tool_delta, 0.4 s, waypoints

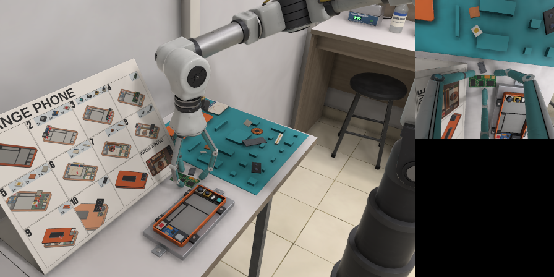R -34 614 728, 0 100 0, 52 0 -85, 53, tips 0 -33 199, 29 16 199, -28 16 199. Base. Camera 626, 1 56 83, 100 -3 0

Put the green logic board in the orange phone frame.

R500500501500500500489t500506500i496498500m505497499 B500500500
